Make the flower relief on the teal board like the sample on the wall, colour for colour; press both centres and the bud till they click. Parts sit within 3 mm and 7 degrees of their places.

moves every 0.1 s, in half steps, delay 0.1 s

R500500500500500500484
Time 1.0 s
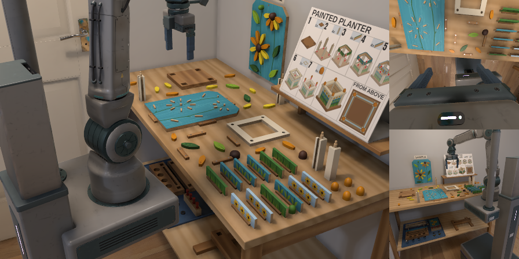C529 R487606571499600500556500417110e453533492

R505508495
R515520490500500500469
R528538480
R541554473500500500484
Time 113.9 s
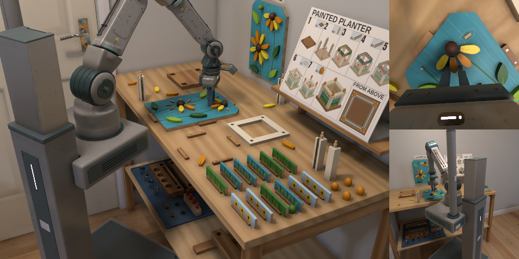C529 R515679633500600500472500404018e459556612

R500498500
R500486500
R504468500
R518450500500496500500
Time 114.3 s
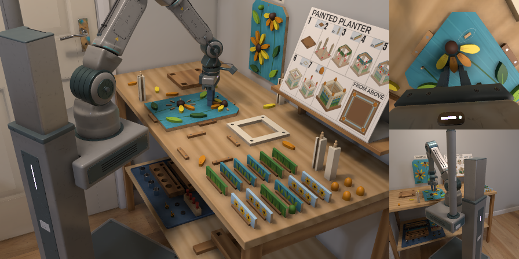C529 R515678633500600500472500404023e458556611

R540442497500492500500
R568452498500482500503
R586470498500472500504
R596488496500466500500
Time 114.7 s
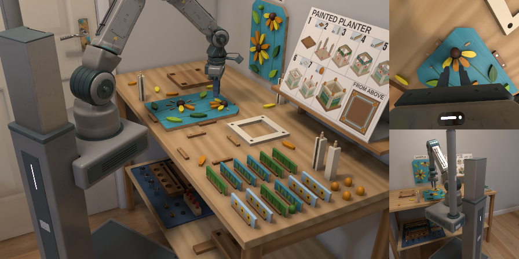C529 R522668632500600500479500402026e459554608

R598496496500466500500
R597500498500466500500
R597504498500466498504
R597506498500464498500
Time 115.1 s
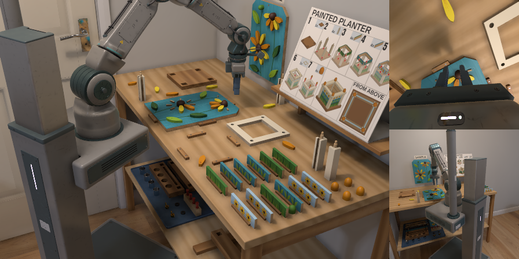C529 R542666632499600500503500400027e471562608

R597510498502466500500
R593516499502468500500
R586524498500474498500
R562532498500482498500
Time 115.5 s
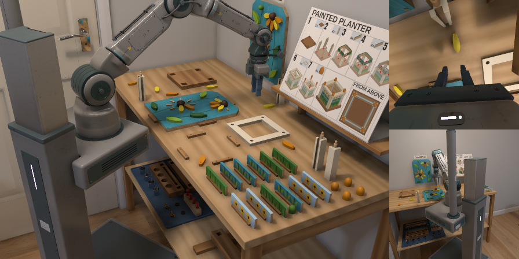C529 R562668632499600500527500404031e485575606

R538536499
R518528500
R506516501
hold
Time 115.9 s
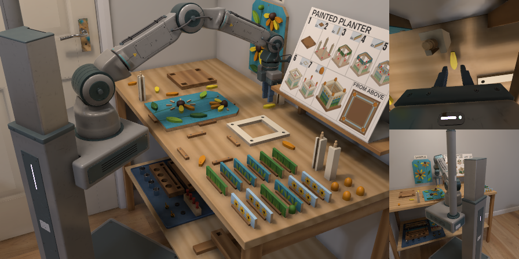C529 R571675632500600500534500406031e493586605

hold
hold
hold
hold
R500510500
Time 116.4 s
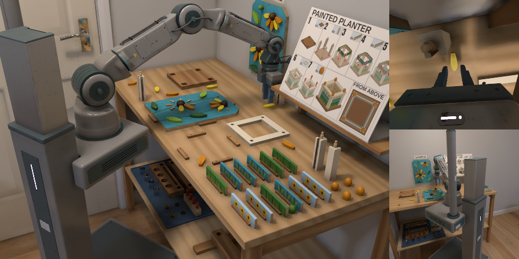C529 R571676632500600500534500406031e493586606

R500518500
R500528500
R500528500500498500500
R500524500
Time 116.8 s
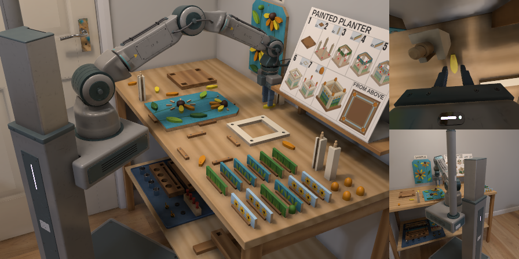C529 R571680632500600500534500406031e494588606

R500516500
hold
hold
R500500500500500500469
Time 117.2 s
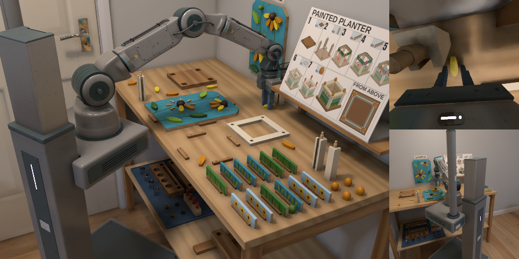C529 R571682632500600500535500406031e494589606

hold
hold
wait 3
R500484500
R498464498
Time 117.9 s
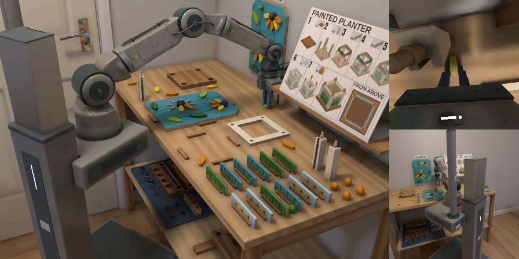C529 R571682632500600500535500406019e494589606

R486442498
R465432496500498500500
R437438494500494500500
R412454491500488500500
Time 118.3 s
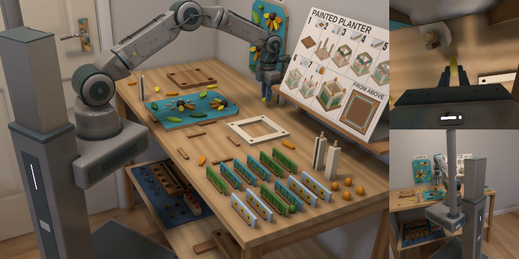C529 R568673632500600500535500406019e490581605

R396476488498484502500e427414497
R390488489498484502500
R390498487500484502500
R390500487500482500500
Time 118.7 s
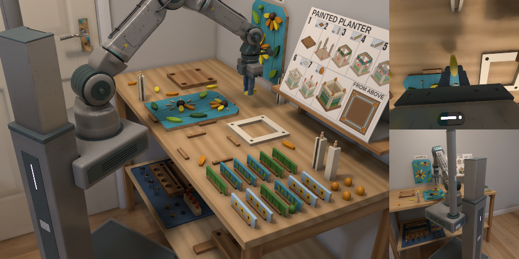C529 R549666629500600500544500410019e476564604

R390502487500482500500
R388502489498482500500
R390502487498482502500
R390502489500482502500
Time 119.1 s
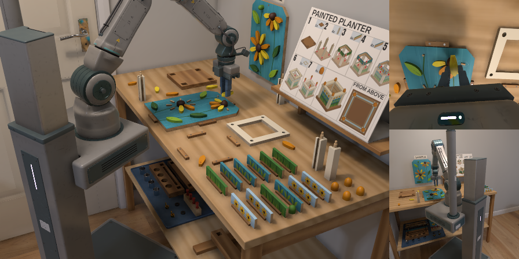C529 R526667627501600500555500416019e463552600

R390502489500482502500
R390502487500482500500
R390502487500482500500
R392504487500484500500
